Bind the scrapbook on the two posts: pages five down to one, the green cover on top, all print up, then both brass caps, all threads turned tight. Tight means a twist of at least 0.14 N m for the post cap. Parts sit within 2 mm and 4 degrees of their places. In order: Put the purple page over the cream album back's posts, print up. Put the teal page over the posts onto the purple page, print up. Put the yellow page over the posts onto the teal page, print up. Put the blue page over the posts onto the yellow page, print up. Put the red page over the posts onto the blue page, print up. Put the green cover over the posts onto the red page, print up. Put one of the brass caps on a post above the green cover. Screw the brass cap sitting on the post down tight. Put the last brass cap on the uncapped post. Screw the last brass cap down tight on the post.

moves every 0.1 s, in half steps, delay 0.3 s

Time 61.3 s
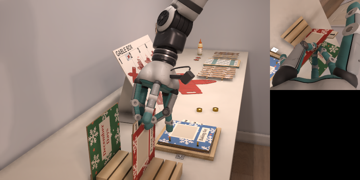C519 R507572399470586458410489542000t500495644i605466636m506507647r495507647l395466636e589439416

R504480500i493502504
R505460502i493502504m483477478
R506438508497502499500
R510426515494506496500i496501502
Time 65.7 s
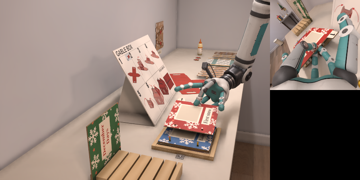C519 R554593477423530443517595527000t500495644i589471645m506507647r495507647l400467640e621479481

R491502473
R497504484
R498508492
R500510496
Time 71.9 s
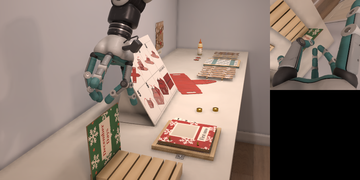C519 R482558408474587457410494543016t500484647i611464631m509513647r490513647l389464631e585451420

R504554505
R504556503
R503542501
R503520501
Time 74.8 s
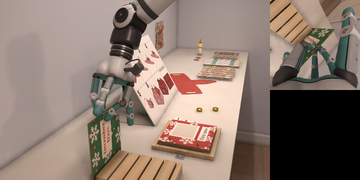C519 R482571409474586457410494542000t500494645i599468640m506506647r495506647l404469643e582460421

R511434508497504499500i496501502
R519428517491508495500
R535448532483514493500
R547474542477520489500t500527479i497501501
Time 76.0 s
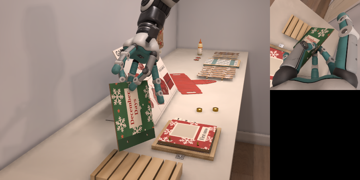C519 R499557425470575441427521564000t500494645i589471645m506506647r495506648l402468641e591444435

R553518546474522488500
R554518547475524490500
R554520547475524490500
R553520546474524488500
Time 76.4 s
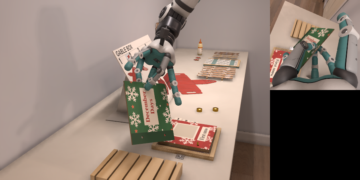C519 R510561435464565433441540570000t500494645i589471645m506506647r495506648l402468641e595446444

R553522546474524488500
R552522548475524490500
R553524550475524490500
R554526552475524490500
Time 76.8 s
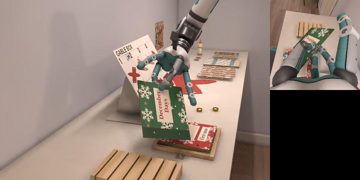C519 R521566445457555429458558570000t500494645i589471645m506506647r495506648l402468641e599450454

R552528553477526489500
R552530553477526489500
R552532553475526490500
R550532554475524490500
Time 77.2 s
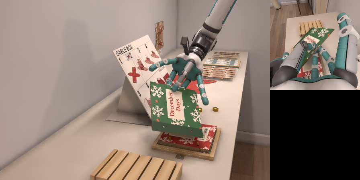C519 R532571456448546428476573564000t500494645i589471645m506506647r495506648l402468641e605456464

R550534554477524489500
R549536552477526489500
R547536546477526489500
R542538537478524491500
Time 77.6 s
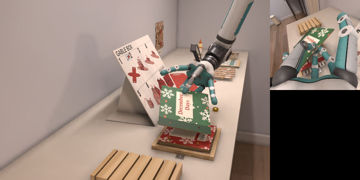C519 R542578467437537432494585552000t500494645i589471645m506506647r495506648l402468641e612464473

R534536524480522492500t500527478m482477478r519475475
R521530507485518492500
R509524491490512494500
R504518485495506498500
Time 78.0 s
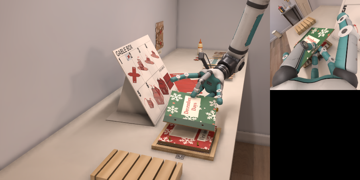C519 R552586478428531438509593536000t500494645i589471645m506506647r495506648l402468641e620474480

R501508488
R500500496500502500500
hold
hold
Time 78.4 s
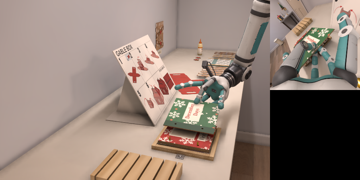C519 R555592478424529443516595527000t500494645i589471645m506507647r495507648l402468641e622479482

hold
hold
R500498496
R499500494
hold
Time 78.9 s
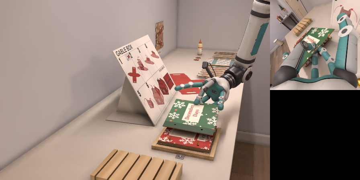C519 R554592478423530443517595527000t500494645i589471645m506507647r495507648l402468641e622479482

hold
hold
R489498472501498497500
R476498450502498495500
R474500446
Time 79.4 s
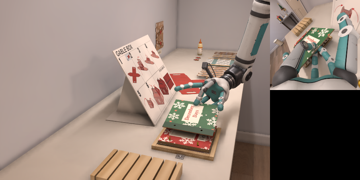C519 R554592477423530443517595527000t500494645i589471645m506507647r495507648l402468641e621479481

R485500459499500498500
R493502472
R497504484
R498508492
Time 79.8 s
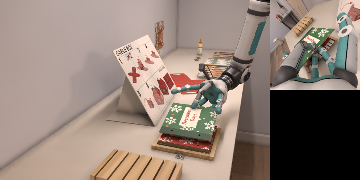C519 R551593471424532443519594528000t500494645i589471645m506507647r495507648l402468641e617476478

R500508496
R501510497
R502510499
R502508499
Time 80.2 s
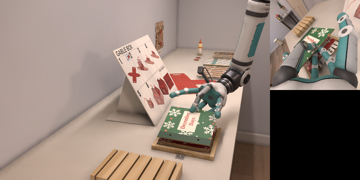C519 R549594465425532443519594527000t500494645i589471645m506507647r495507648l402468641e615477477

hold
hold
hold
R502498499502500499500t500514490m490488490r510486489
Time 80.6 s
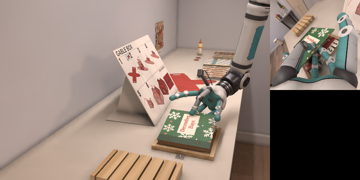C519 R549597465425532443519594527000t500494645i589471645m506507647r495507648l402468641e614479477

R502498499505500496500t500501500m500499500r500499500l499500500
R501500497508500489500t500499500m501500500r500501500
R501504497512500483500m500500499r500500499
R499504498515500481500t500499499m500500499r500500499
R499504498515500481500m500500499l501500501
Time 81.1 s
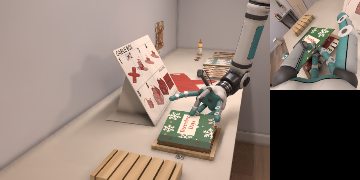C519 R549597465425534443520594529001t500494645i589471645m506508648r494508648l402468641e614478476

R501500497509500487500t500495500i502500499m502503499r498503499l500500501
Rt500492501i512496494m503504499r497504499l493498495
Ri513496492m502503499r498503499l490497492
Rt500497501i513496492m500501499l493497494
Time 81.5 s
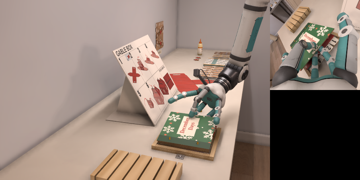C519 R548598465430549447532587538005t500492645i589471645m508509648r493509648l401468641e612471474

Rt500500501i511496491m499500500
R504498505t500498501i510497492m501502500r498502500l496499497
R511498514l489497491
R519494526504498498500t500498500i504499496r499502500l490497491
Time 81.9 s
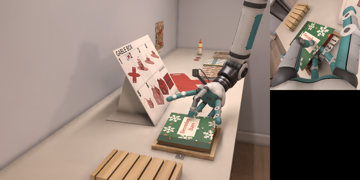C519 R549598465431551448534586539015t500484646i602467638m510513646r491512647l396466637e611469474

R524488535506498495500l494498494
R521470534511494495500l496499496
R514450524514484498500
R505440515515480499500
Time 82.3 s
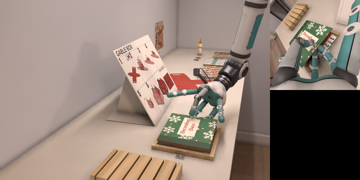C519 R551598468432552448535585540019t500483647i611464630m510514646r489514647l390464632e613469475

R500442509513480500500
R499458503509484500500
R500480500504492500500
hold
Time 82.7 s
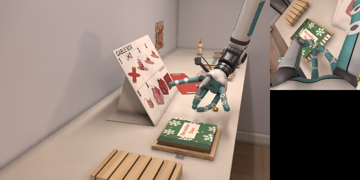C519 R554590474438558447532580550020t500482646i612464629m510515646r490515647l389464631e616459475

hold
Rt500499500l498499498
Rt500489504i497501503m506508504r494508503l502500501
Rt500466508i488504510m520527508r480527507l510503508
Rt500446504i479507514m533546503r467546503l519506512
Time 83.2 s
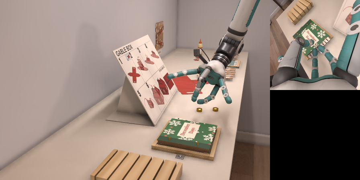C519 R553584475442561446528578556020t500482646i612464629m510515646r490515647l389464631e616454474

Rt500446497i477507514m535548496r465548496l519506511
Rt500461493r476534493l513504506
Rt500480494l505502501
Rm505506497l499500498
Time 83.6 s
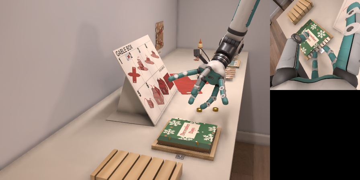C519 R553584475442560446528578556083t500448654i602467638m528539654r472539654l401468641e616454474

Rr498502499
Rt500505500i497501501m500500499r500499500l499500498
R504498503504494500500t500509500i494502501m497496500r502496500l504501499
R503498507509488500500t500511499i492503500m495494499r505493499l507502499
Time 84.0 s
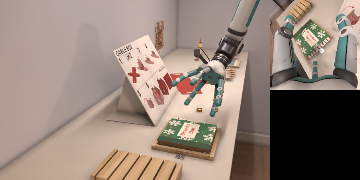C519 R553584475442560446528578556158t500410647i586472646m552572648r448572647l417473649e616454474

R504498513513480500500t500510499i491503499m494492499r506492499l509503499
R506498517518474500500t500507500i491503500m494492500r506492500l509503500
R507498523522466500500t500506500i490503500m494492500r506492500l510503500
R507498528527460500500t500504500i490503500m494492500r506492500l510503500
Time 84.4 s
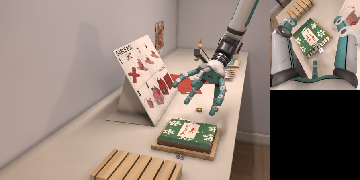C519 R554584476444562445526576560150t500419647i580474647m549568647r451568647l420474647e616454474

R509498529529456501500t500504500i490503500m494491500r506491500l510503500
R509498529529456501500t500506500i490503500m494491500r506491500l510503500
R509498527529458500500t500507500i489504500m493491500r507491500l511504500
R507498528529458500500t500508500i489504500m493491500r507491500l511504500
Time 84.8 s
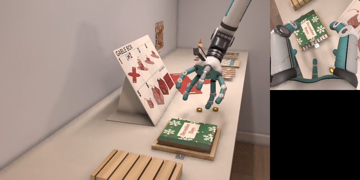C519 R555585481457571444509565575127t500428646i568478647m542558647r458558647l432478647e615454473

R507496528529458500500t500508500i489504500m493491500r507491500l511504500
R509498527529458500500t500508500i489503500m493491500r507491500l511503500
R509498527529456501500t500508500i489503500m493490500r507491500l511503500
R510500526529456501500t500509500i489504500m493490500r507490500l511504500
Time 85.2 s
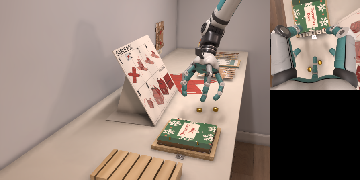C519 R557585487474582449482548586104t500436647i555482647m534547647r466547647l445482647e613453471

R510500526529458500500t500510500i489504500m493490500r507490500l511504500
R510502526529458500500t500510500i489504500m493491500r507490500l511504500
R509504527529458500500t500511500i489504500m493491500r507491500l511504500
R509506527529458501500t500511500i489504500m493491500r507491500l511504500
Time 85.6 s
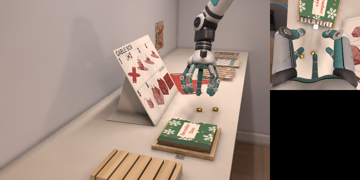C519 R559586494488592462454529584079t500446647i542486647m526535647r474536647l458486647e611451468

R510512526529458501500t500511500i494502500m497495500r503495500l505501500
R511520523529460500500t500511500i495501500m497496500r503496500l505501500
R508528521524466499500t500511500
R507534514518474500500t500503499i493502498m496494498r504494498l507502498
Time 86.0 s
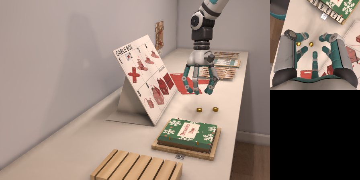C519 R561587501497598480429512569051t500460647i529491647m517525647r483525647l471491647e610448465

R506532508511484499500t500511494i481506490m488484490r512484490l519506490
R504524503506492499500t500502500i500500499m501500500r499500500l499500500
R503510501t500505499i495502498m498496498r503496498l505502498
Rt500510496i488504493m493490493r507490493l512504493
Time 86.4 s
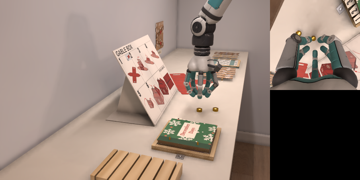C519 R563593506500600497413501550035t500472646i524492647m514520647r486520647l476492647e608450464

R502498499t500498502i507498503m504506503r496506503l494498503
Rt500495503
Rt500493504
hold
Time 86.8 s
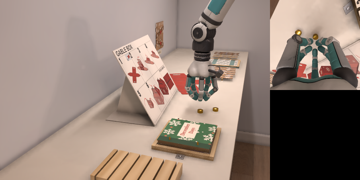C519 R563597507500600500412500547015t500480643i512496642m508511642r492511642l487496642e607452464

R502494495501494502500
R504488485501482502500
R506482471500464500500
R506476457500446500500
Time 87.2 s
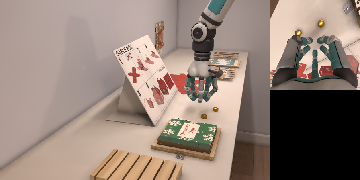C519 R563597506500600500412500547033t500475647i523493646m514520647r486520647l477492647e607452464

R507480450500438500500
R507494450500440500500
R507510459500452500500
R504522476500470500500
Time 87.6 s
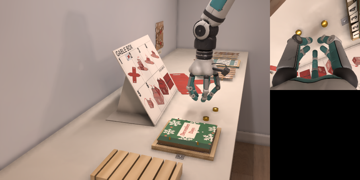C519 R564593501500600500403500523034t500475647i524492646m515520647r485520647l477492647e607447462

R504522489500486500500
hold
hold
hold
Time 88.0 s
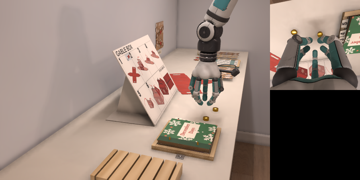C519 R565595493500600500401500488034t500475647i524492646m515520647r485520647l477492647e605445459

R501516479
R501534462
R502548468499500498500
R503548488
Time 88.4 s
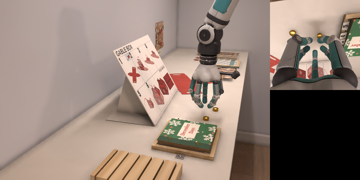C519 R565596492500600500401500486034t500475647i524492646m515520647r485520647l477492647e605446459

R502536499
R501518502
R503506501
hold
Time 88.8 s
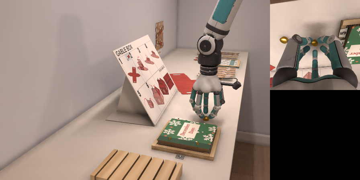C519 R565604487501600500401501486034t500475647i524492646m515520647r485520647l477492647e601452458

hold
R504500498
R503498496t500502500i499500500m499498500r501498500l502501500
Rt500506500i496501500m497496500r503495500l505502500
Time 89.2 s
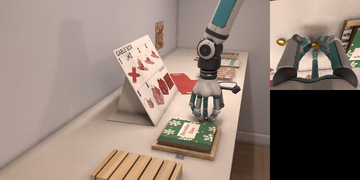C519 R565608487500600500401500486034t500475647i524492646m515520647r486520647l477492647e601454459

Rm497496500
Rt500506500i495502500m497495500r503495500l505502500
Rt500506500i495502500m497495500r503495500l506502500
Rt500506500i495502500m497495500r503496500l506501500
Rt500501500i495502500m498497500r501499500l506502500
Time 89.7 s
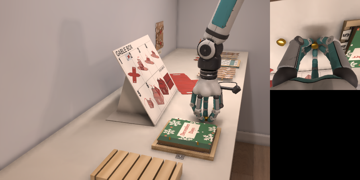C519 R565608487500600500401500486025t500480647i521493647m512517647r488516647l481494647e601454458

Rt500503498i498500499m497497498r502497498l503501498
Rt500507496i493502496m494492495r506492495l509503495
Rt500511494i488504492m491488491r509487492l514504491
R502498499t500513493i485505491m489486490r510486490l517505490
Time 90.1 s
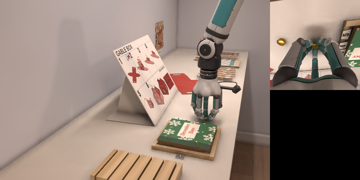C519 R565608487500600500401500486020t500483648i517495648m511514648r489515648l484495648e601454458

R502492499
R502482499
R501466497500496500500m490486491r509487491
R496450491500488500500
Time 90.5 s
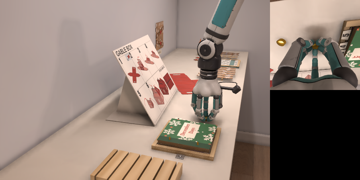C519 R565608487501600500401501486017t500484647i516495646m510513647r490513647l485495647e601454458

R484440476501468502500
R472440460500444500500
R462452445500424500500
R456466437498414501500
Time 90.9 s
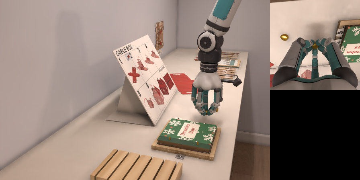C519 R564600485500600500402500479017t500484647i516495646m510513647r490513647l485495647e602448457

R455476435498410501500
R455480435500408500500
R455482435500408500500
R455484435500408500500
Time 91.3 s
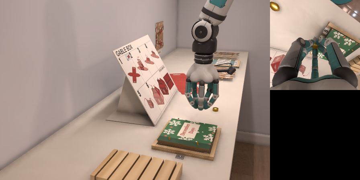C519 R557591475500600500423500436017t500484647i516495646m510513647r490513647l485495647e600440448

R456486437498408501500
R456486437498408501500
R456488437498408501500
R455490435500408500500
